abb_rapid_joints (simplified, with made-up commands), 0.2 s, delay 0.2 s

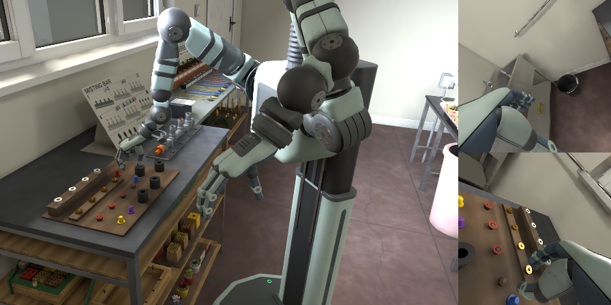R joints 128 -2 -25 128 -23 36 -4, 452 -301 90, 4 -1 -100, 99 -17 4, 31, tips 13 18 104, 20 61 105, 5 61 105, -9 34 55. L joints 160 -14 -62 125 -56 -16 -18, 408 353 344, 0 0 -100, -100 0 0, 81, tips 13 10 103, 18 -89 104, 3 -89 105, -11 -90 102. Torso joints 709. Base. Camera 631 789 662, -40 -81 -43, -91 42 5
T_ROB_R: MoveAbsJ [127.7,-2.2,-24.7,127.7,-23.3,36.3,-4.3], v10, fine, tool0;
T_ROB_R: g_MoveTo 30.8;
T_ROB_R: Set_thumb [12.5,17.7,104.3];
T_ROB_R: Set_index [19.5,61.2,105.4];
T_ROB_R: Set_middle [5.3,61.1,105.0];
T_ROB_R: Set_ring [-8.6,33.9,55.4];
T_ROB_L: MoveAbsJ [160.2,-14.2,-61.6,125.2,-56.3,-15.8,-17.7], v10, fine, tool0;
T_ROB_L: g_MoveTo 80.6;
T_ROB_L: Set_thumb [12.6,10.3,103.3];
T_ROB_L: Set_index [17.8,-89.0,104.3];
T_ROB_L: Set_middle [3.4,-89.5,105.3];
T_ROB_L: Set_ring [-10.6,-90.1,102.1];
Set_torso [709.3];
Set_base [0.0,0.0,0.0];

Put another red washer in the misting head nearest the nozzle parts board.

T_ROB_R: MoveAbsJ [122.9,-8.7,-18.9,119.5,-18.9,34.4,2.9], v200, fine, tool0;
T_ROB_R: Set_thumb [12.4,17.4,104.3];
T_ROB_R: Set_index [20.0,62.0,105.4];
T_ROB_R: Set_middle [5.3,61.1,105.5];
T_ROB_R: Set_ring [-8.6,33.9,55.5];
